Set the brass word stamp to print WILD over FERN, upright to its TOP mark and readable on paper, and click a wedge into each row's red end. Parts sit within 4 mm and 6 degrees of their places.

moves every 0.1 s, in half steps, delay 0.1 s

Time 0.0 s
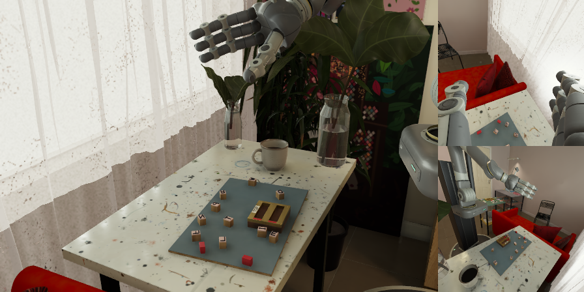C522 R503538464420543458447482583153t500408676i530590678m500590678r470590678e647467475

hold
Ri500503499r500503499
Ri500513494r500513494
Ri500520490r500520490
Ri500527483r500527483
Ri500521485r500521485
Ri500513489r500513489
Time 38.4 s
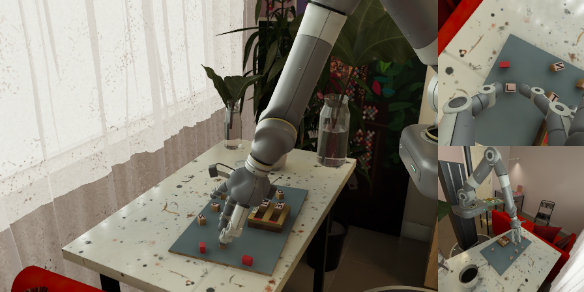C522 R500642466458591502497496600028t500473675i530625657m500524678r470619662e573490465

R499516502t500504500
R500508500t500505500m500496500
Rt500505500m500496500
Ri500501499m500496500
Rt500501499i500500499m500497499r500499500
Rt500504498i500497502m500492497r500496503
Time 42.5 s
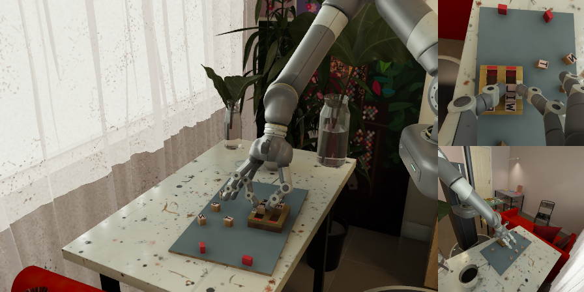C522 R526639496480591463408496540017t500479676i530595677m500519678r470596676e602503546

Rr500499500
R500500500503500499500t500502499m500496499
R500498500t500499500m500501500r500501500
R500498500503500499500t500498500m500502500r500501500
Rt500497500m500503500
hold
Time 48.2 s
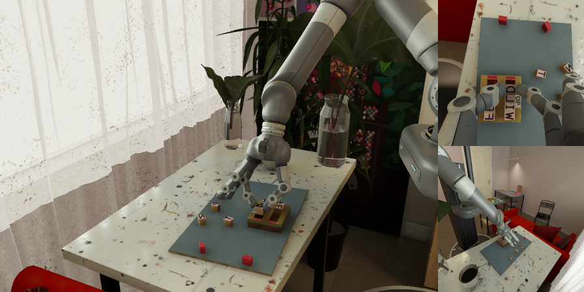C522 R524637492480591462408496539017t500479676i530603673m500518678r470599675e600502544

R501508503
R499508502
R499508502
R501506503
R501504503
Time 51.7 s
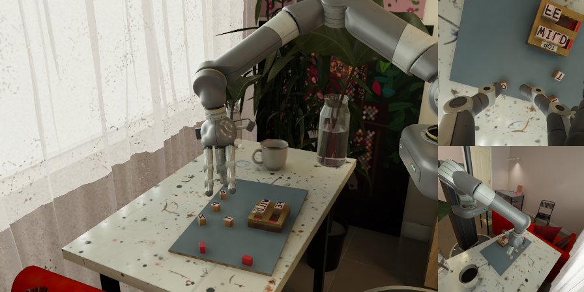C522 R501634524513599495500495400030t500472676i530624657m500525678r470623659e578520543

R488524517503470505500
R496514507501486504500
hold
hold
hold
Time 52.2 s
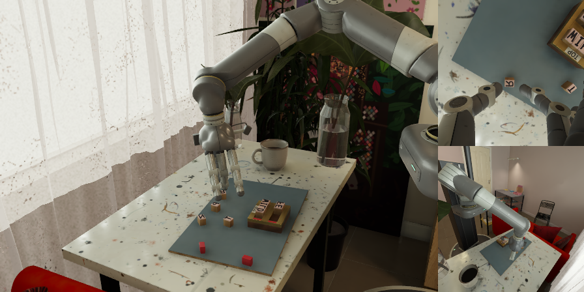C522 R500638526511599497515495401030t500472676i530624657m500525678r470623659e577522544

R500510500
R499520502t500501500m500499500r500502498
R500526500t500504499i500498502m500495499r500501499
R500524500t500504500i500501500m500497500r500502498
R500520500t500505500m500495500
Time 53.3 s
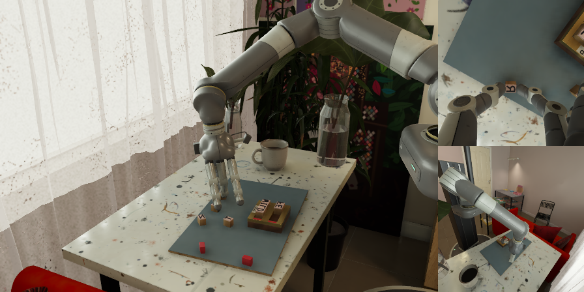C522 R499645527511599497514496401018t500478676i530623659m500519678r470622660e576526545

R500484500i500493506m500492497r500492506
R500468500500502500500i500494504r500494504
R504450495500508500500i500495504m500492498r500495503e516474497
R512440489501518498500r500494504e522466497
R524444479500538500500i500500499r500493504
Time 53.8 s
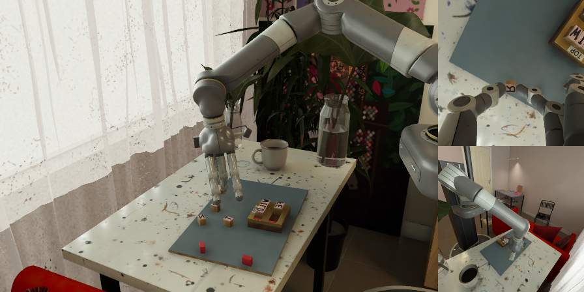C522 R500638526511599497512496401017t500478675i530608670m500518677r470610669e578522544

R534456467500558500500
R541476459500570500500t500506498i500497502m500492497r500495503
R544492456499578497500i500492504r500495502
R547498455499580497500e533468496
R547500455498578499500i500496502r500497501e534466494
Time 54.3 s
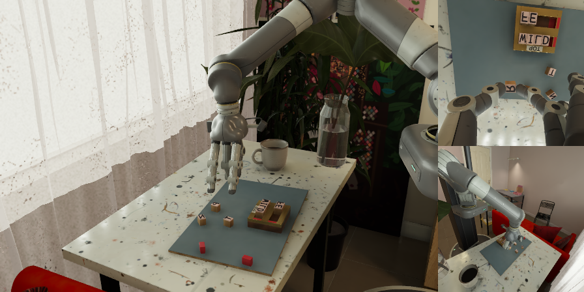C522 R510628515507599492450496413017t500478675i530602673m500518678r470600674e588508542

R547500455500578500500i500495502r500495502e532460487
R547500455500578500500e527450469
R547500455498580499500e522438448
R548498453498582499500
R548498453498582499500
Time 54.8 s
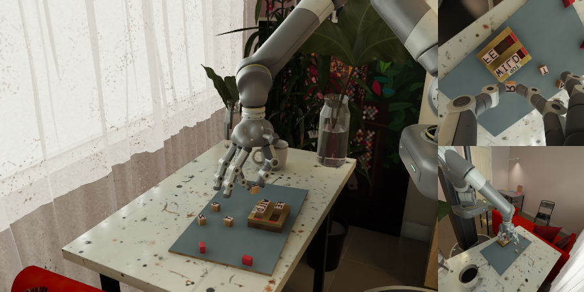C522 R522629504500599489407496464017t500478675i530596675m500518678r470595676e594496535

R548502453498580499500
R541516461500568500500
R532530467500552500500
R520534479498534499500
R510530491498516499500
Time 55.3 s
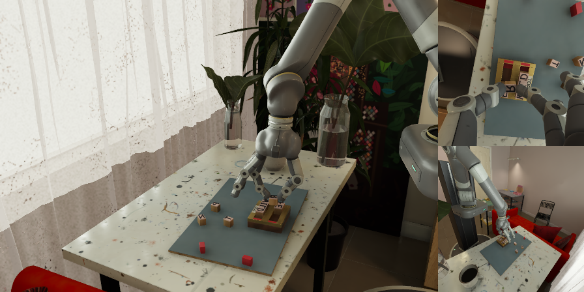C522 R534632492493599492405495531017t500478675i530596676m500518678r470594676e595485518

R503518497500504500500
R500506500
hold
hold
R500502500500502500500
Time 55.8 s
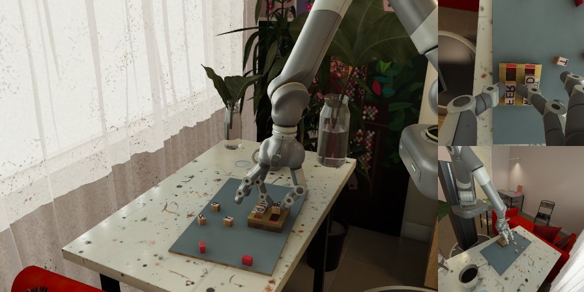C522 R535636491492599492407496538017t500478675i530596676m500518678r470594676e592486517

R500506500
R500508500
R499508502
R501506503
R501506503
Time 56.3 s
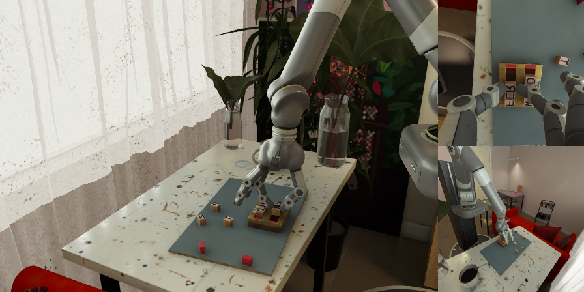C522 R535638491492599492408496538017t500478675i530596676m500518678r470594676e591486517

R501504503
hold
hold
hold
Rt500503499m500496498
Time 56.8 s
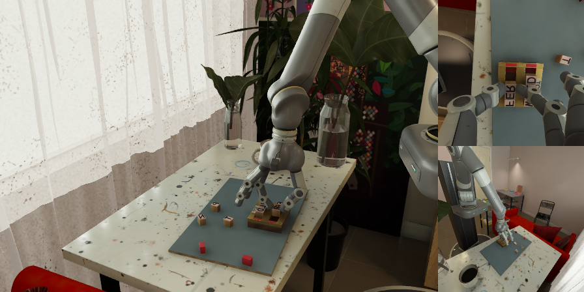C522 R535639492492599492408496538017t500479675i530596676m500518678r470594676e590487517

R500498500t500500499m500499500
Rt500498500m500501500
Rt500497500m500503500
hold
Ri500502499m500503500r500502499
Ri500514492r500515492
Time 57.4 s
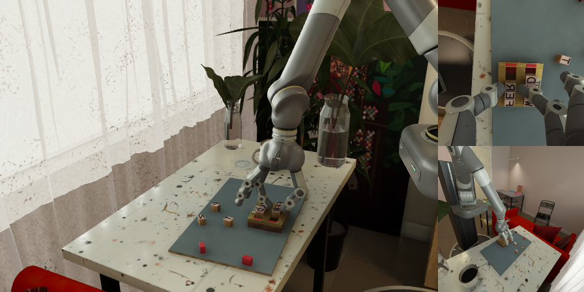C522 R535639492492599492408496538023t500476675i530596676m500522678r470594676e590487517

Rt500499500i500520488r500517491
R502498501i500520488r500516490
R504496499i500514490r500514490
R504490499i500508493r500512491
R503482499500502500500i500504496
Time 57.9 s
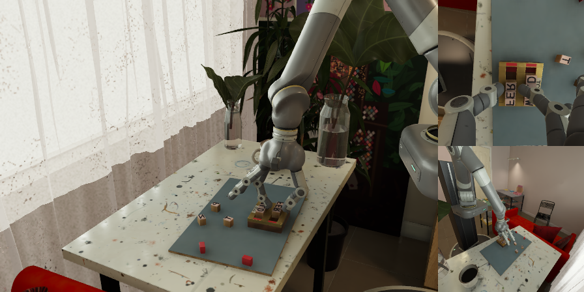C522 R536638492492599492408496538025t500475676i530620661m500523678r470614665e591486517

R496478499500504500500t500498500i500505496m500503500r500506496
R477476501496512501500i500508493e515500513
R451476502491522503500t500498500i500505496m500502500e507508523
R418486504487538508500i500503497e486518523
R392496502483550513500
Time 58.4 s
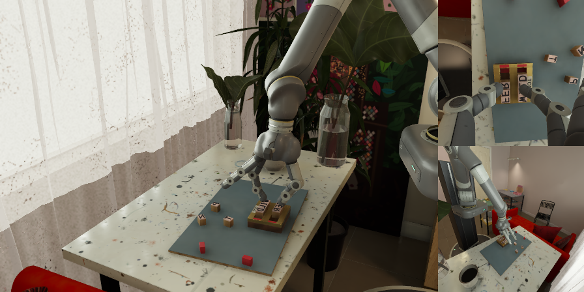C522 R530632492490599490412496547029t500473676i530624658m500525678r470624657e594485518

R379502502482556515500
R379504503484560518500
R384514501487556521500
R396524501489550520500
R423526502492538516500
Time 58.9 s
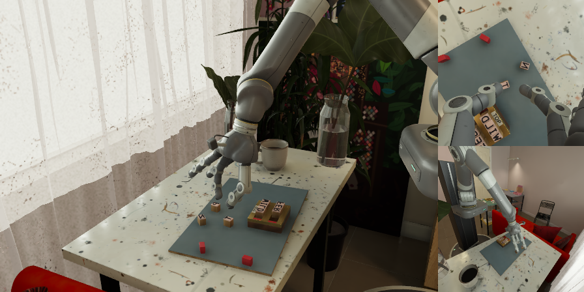C522 R495634492467593486452497588030t500473676i530625657m500525678r470624657e578494515

R455524502498524512500
R480514502
hold
hold
R501500498
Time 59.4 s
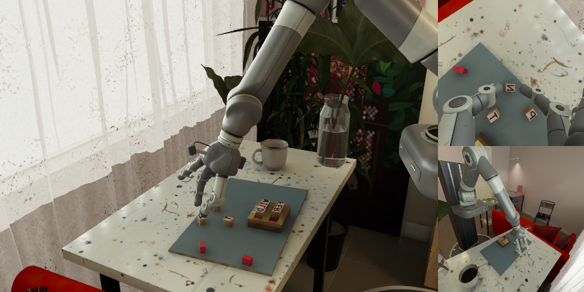C522 R486638493460591489466496594030t500473676i530625657m500525678r470624657e573496510

hold
R500510500500502500500
R501518503
R500524500t500503500i500498502m500495499r500498501
R500524500i500501500m500497500r500500499
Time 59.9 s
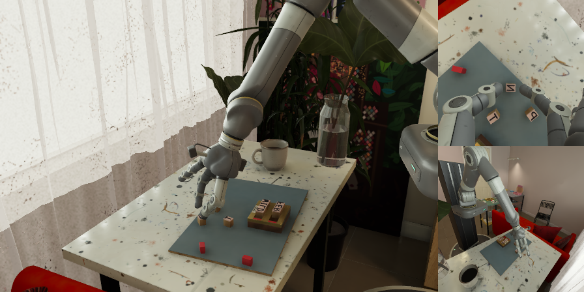C522 R486640492459591489467496594030t500473676i530625657m500525678r470624657e571497509

R500522500t500504500m500495500r500501499
R502516501t500504500m500496500
Rt500504500m500495500
R500500500t500504500m500499500
Rt500499500
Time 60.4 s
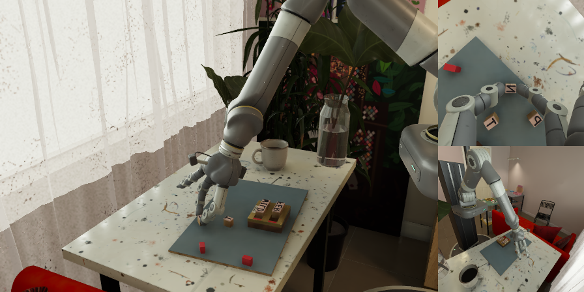C522 R486645493459591489467496594020t500477676i530624657m500520678r470625657e568500508

Rt500502499i500499501m500495498r500498502
R500498500t500505498i500495504m500490497r500493506
R500486500i500491508m500491497r500493506
R502468501r500492506
R513450500500494500500i500492506r500492506
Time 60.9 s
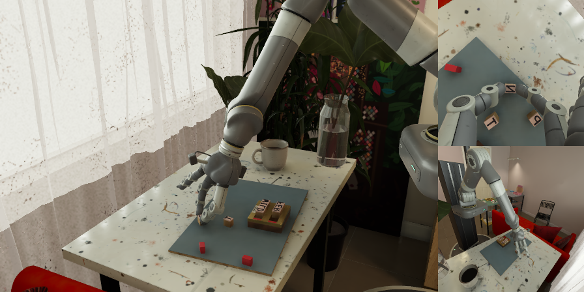C522 R486643493459591489467496594017t500478675i530618663m500518677r470619662e571498509

R526440498500486500500i500492506r500492506
R547444497500474500500i500492505r500492505
R570458494498464499500i500493504r500492505e575480565
R587474493498456499500r500492505e576488570
R600490491498448499500i500494503r500492505e573498571
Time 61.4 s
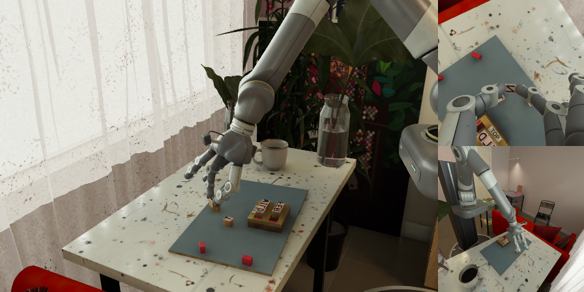C522 R497630492462591483451496587017t500478675i530607671m500518677r470607670e584491518

R604500491498446499500t500506498i500493504r500492504e568504567
R607504490498444499500e568512567
R599510489498448499500i500495502r500496502
R584526490496456499500r500497501
R559536493499468497500i500497501
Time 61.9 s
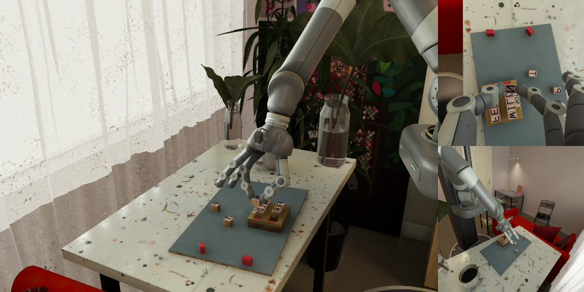C522 R525629489474591467415495553017t500478675i530598675m500518677r470597675e603491534

R531534496499482497500
R511524497
R504512499
hold
hold
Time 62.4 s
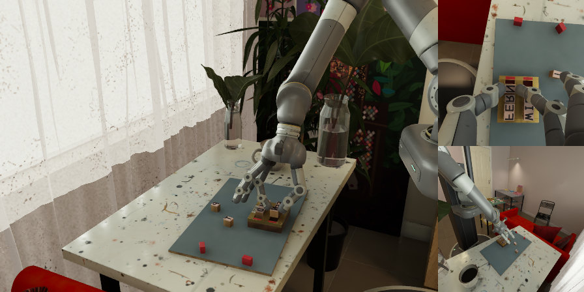C522 R534637488480590462408496539017t500478675i530596676m500518677r470595676e603497541

hold
R499502502
R499506502
R499508502
R501508503
R501506503
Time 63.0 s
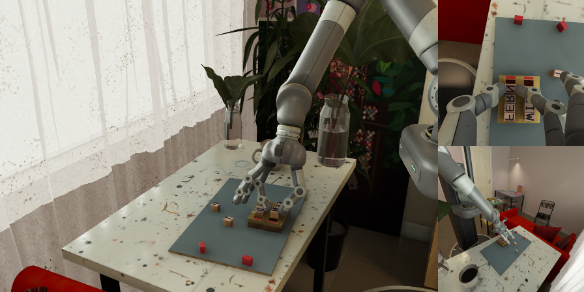C522 R534638488481591462408497539017t500478675i530596676m500518677r470595676e602498541

R501506503
hold
R502502501
R502500501
hold
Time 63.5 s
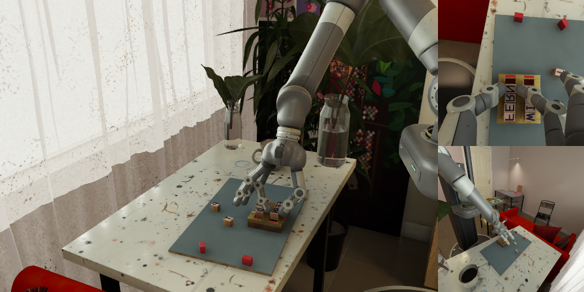C522 R534639489480591462408496539017t500478675i530596676m500518677r470595676e602498541

R500500500500498500500
hold
hold
R502498501t500504499i500499500m500495499
Rt500501500m500498500
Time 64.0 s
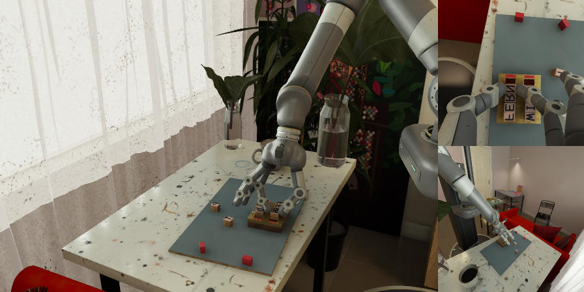C522 R534639489481591462408496538017t500478675i530596676m500518677r470595676e602498542

R500498500t500499500i500501500m500501500
Rt500498500i500501500m500502500
Rt500497500
hold
Rt500499500i500512494m500502500r500512494
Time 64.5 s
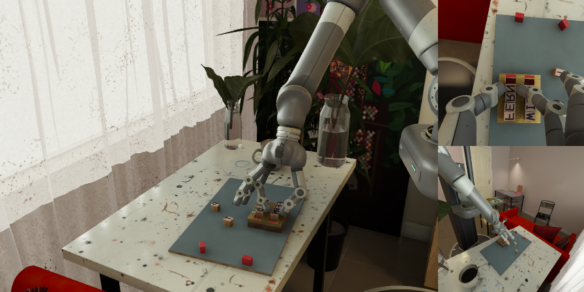C522 R534639489481591462408496538022t500476676i530596676m500521678r470595676e602498542

Ri500517490m500502500r500517491
Rt500499500i500520487m500502500r500517490
R503496499i500515489r500516489
R505490497i500511491r500513490
R505482497i500507495r500509493
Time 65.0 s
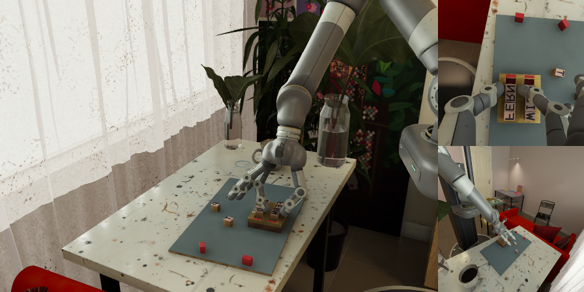C522 R534638489481591462408496538025t500475676i530618662m500523678r470617663e603497541

R499476496t500498500i500504497m500503500r500505496
R490474480500502500500i500502498r500503498
R479476461500504500500i500501499m500502500
R465486435500506500500
R453496415497508501500
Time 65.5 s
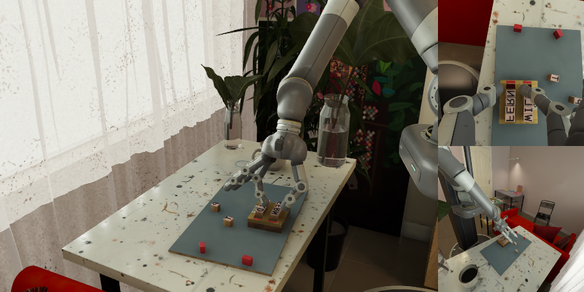C522 R531632482480591463409496541030t500473676i530624657m500525678r470624657e600493534

R448500404497508501500r500501499
R448502402497508501500
R451512408497508501500
R456526418499508502500
R467530440
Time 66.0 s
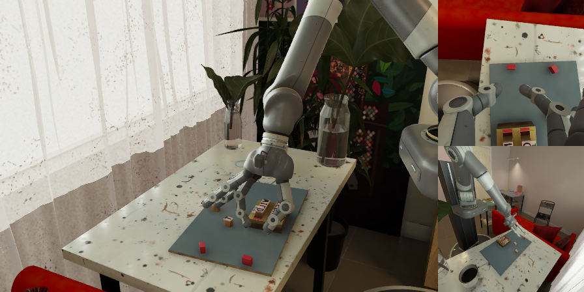C522 R519633459477590462412497547030t500473676i530625657m500525678r470623658e583493520

R480524464499502502500
R492514487499502502500
hold
hold
hold
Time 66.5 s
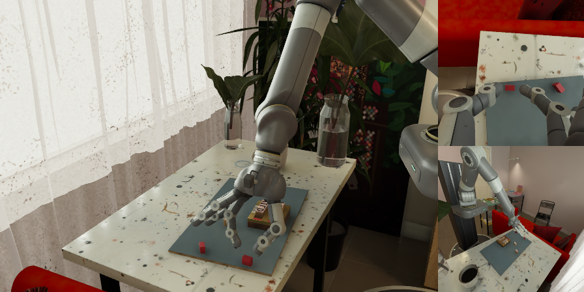C522 R514639449475590463413497549030t500473676i530625657m500525678r470623658e574495511

R500510500
R501520498m500499500
R500526500t500503499i500498502m500495498r500500499
R500524500t500503500i500501500m500496500r500501498
R502520501t500505500m500496500
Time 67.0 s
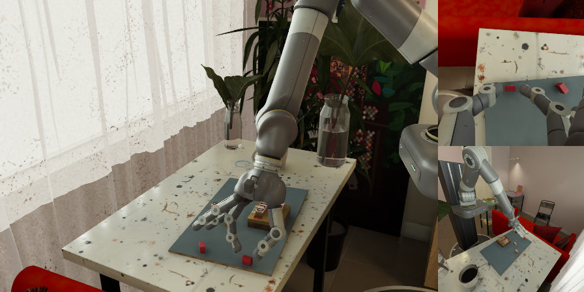C522 R514642449475589463413496549028t500473676i530624657m500524678r470623659e572498511

R500514500m500497501
R500506500t500504500m500496500
Rt500504500m500495500
Rt500501500m500498500
Rt500503499i500498501m500494498r500504497
R500498500t500505498i500494505m500491496r500499501
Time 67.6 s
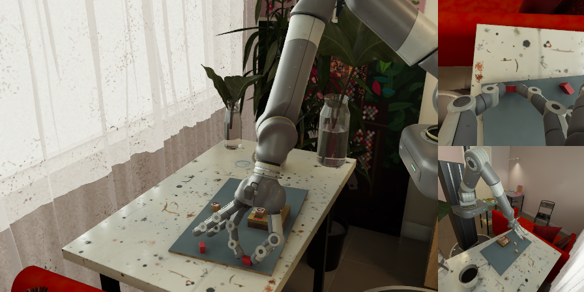C522 R514645449475589463413496549018t500478676i530624657m500519679r470619662e569500510

R502486501i500491508r500494504
R504470506t500506498i500492506m500491497r500491507
R513452525500498500500i500494504r500492506
R524444548500496500500i500495503r500492505
R537452572500494500500i500494504r500493505
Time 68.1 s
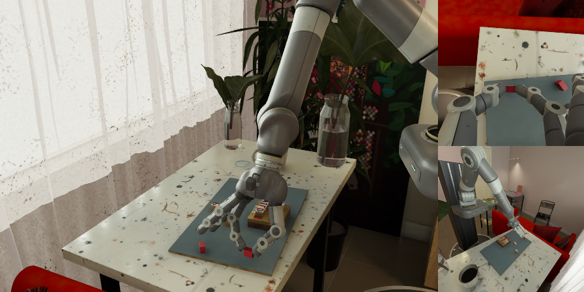C522 R515639452475590463413496549016t500478676i530611668m500518678r470613667e575495513

R545466587498490499500i500493504r500494504e581486572
R550488595498490499500e574500574
R555512601498490499500i500495502r500499500e567516577
R548526588498490499500i500495502e550526570
R532528561i500495503r500499500e528526549
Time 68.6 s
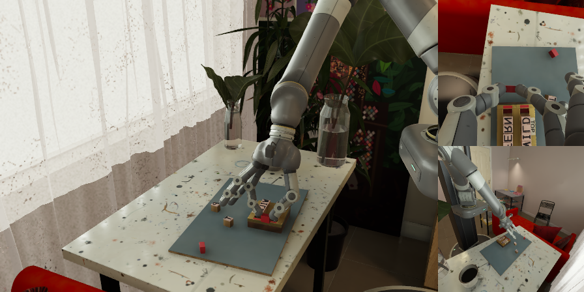C522 R529634478478589461409496541016t500478676i530601673m500518678r470604672e599494535

R517522531501496498500i500494503r500496502e511516525
R507512511r500495503
R501502503i500498501r500495503
hold
hold
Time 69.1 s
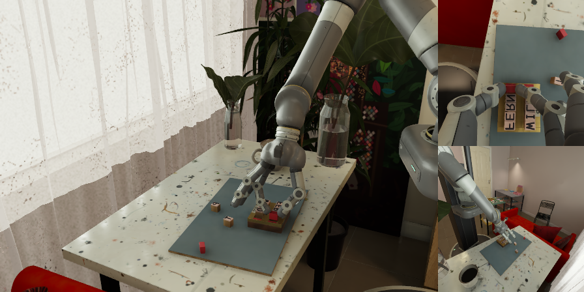C522 R532637484480589460408497539016t500478676i530595676m500518678r470600674e600497539

R499504502
R501506504500502500500
R501504504
R501504504
R501506503
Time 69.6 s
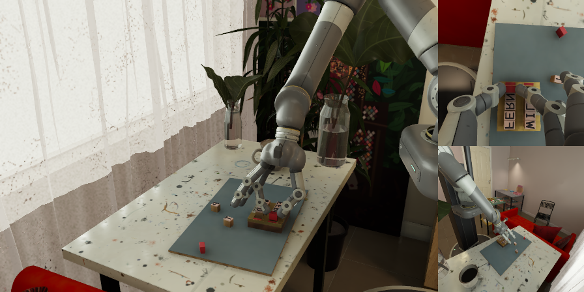C522 R532638485480589460408497540016t500478676i530596676m500518678r470599675e600497539

hold
R500504500
hold
R500502500
hold
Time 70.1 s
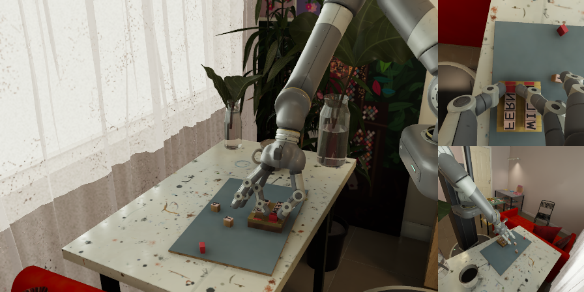C522 R532639485480589460408497540016t500478676i530596676m500518678r470598675e599498539

hold
R500500500502500501500t500503499m500496499
R500498500504500499500t500501500m500499500
Rt500498500m500501500
Rt500497500m500503500
Rt500497500
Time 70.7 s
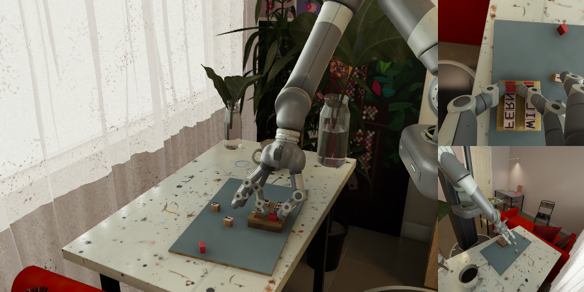C522 R532639485480590462408496540018t500478676i530596676m500519678r470598675e598496537

hold
Ri500514492m500502500r500513492
Ri500517490r500519488
Ri500516490r500519487
R503496497i500516489m500501500r500512491
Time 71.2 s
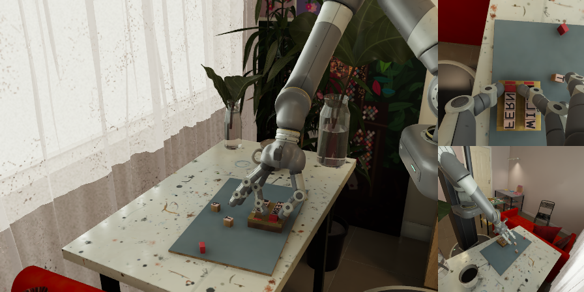C522 R533639485480590462408496540024t500475676i530606671m500522678r470609669e598497537

R505490497i500513490r500508493
R503482499r500505495
R497476497500504500500t500497500i500503497m500503500r500504497
R479474489500516500500i500504496
R459474478498528499500m500502500
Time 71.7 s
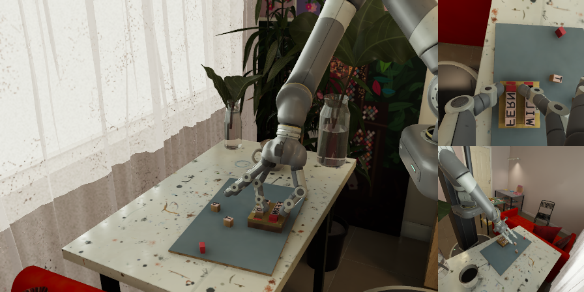C522 R533636485479590462409496541026t500474676i530621660m500524678r470623658e601494536

R444482471497536501500
R437494466499542502500i500505496
R436500466499544502500
R439500467499540502500i500503497
R448500472499536502500
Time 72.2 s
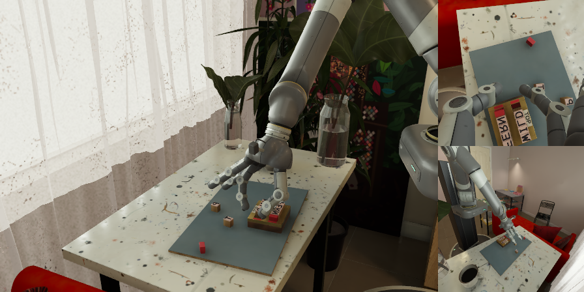C522 R518632477467590470428497570030t500472676i530624657m500526678r470625657e591488520

R451500475499534502500
R452500473499532502500
R452502473501532503500
R452506473501532504500
R452512473501532504500
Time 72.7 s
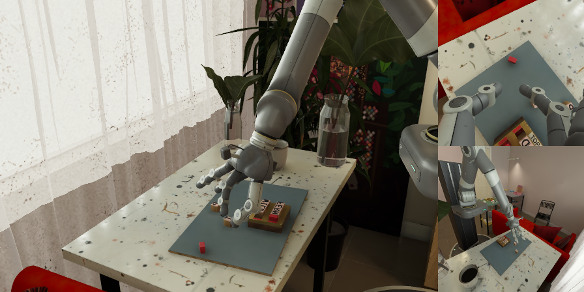C522 R503632470458589482455497589030t500472676i530625656m500526678r470625657e580486500

R451516475501532503500e462512411
R454518474502532501500e466516413
R461522478502528501500e470520420
R468522483501520503500e474522434
R482514490501510503500e486514461
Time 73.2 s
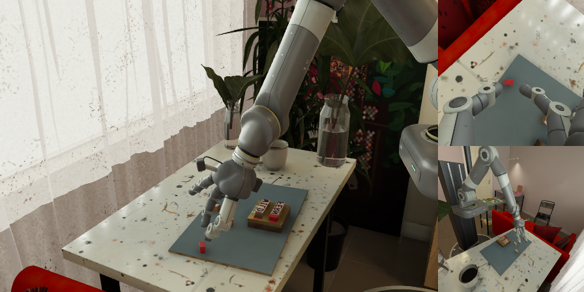C522 R489637462453588496485497599030t500472676i530625656m500526678r470624657e570491474

Re496504486
hold
hold
R500500500
hold
R500506500
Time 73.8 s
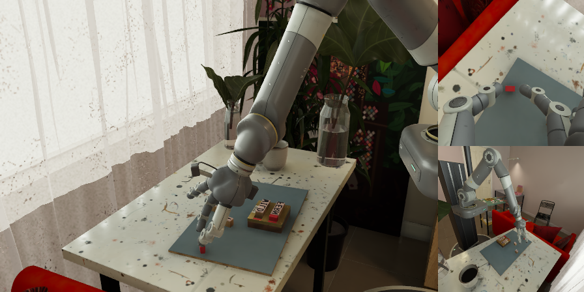C522 R488638462452588497488496599030t500472676i530625656m500526678r470624657e569492473

R500516500t500501500m500499500
R500524500t500502499i500499501m500496499
R500526500t500505498i500494505m500492497r500496503e482518521
R502522501t500505500i500500501m500495500r500500499
R501516503m500497501r500501499
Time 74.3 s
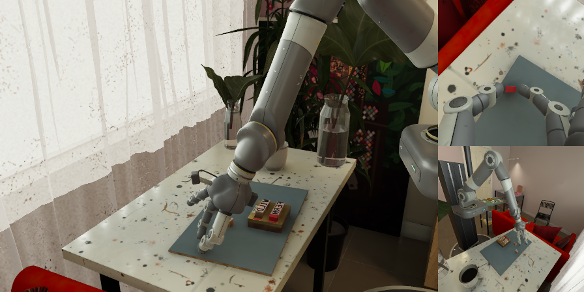C522 R488644462452588497488496599023t500475675i530622659m500520677r470622659e566495475

R501508498t500503501m500498501
R500504500t500504500m500496500
Rt500501500m500499500
Rt500502499i500498501m500495498r500498502
Rt500505498i500493506m500491497r500493506
R500492500i500492506r500493506
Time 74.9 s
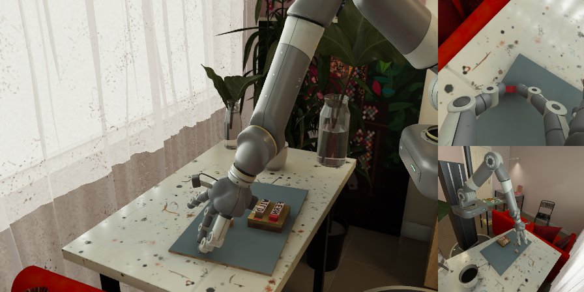C522 R488645462452588497488496599017t500478676i530622658m500518678r470624658e564497477

R500478500i500492506r500492506
R505464504500508500500t500505498i500492506r500492506
R511458506500518500500i500492505r500492506
R515456507501522498500i500492505r500492505
R514466509501524498500i500492505r500492505
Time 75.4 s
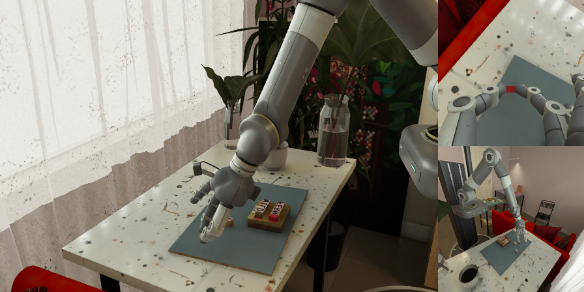C522 R490637463452588501496497600016t500479675i530610668m500518678r470611668e570492471

R512480508502524501500i500492504r500492505
R512490508502524501500i500492504r500492505
R513492506502522501500i500493504r500493504
R513490506502522501500
R514490509500522500500i500496503
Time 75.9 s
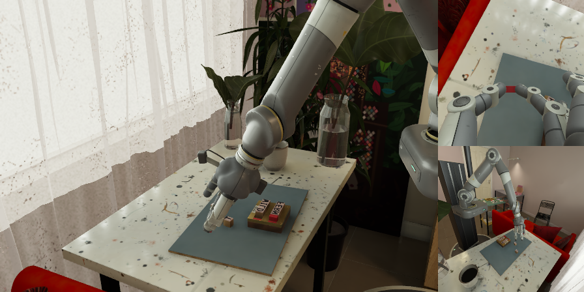C522 R493633465454588512518497598016t500479675i530599674m500518678r470599675e578489451

R514492509500524500500
R515496511503528499500e533540391
R518498510503534499500e534552387
R521500513502538501500e533558397
R520500515502540501500e530560411
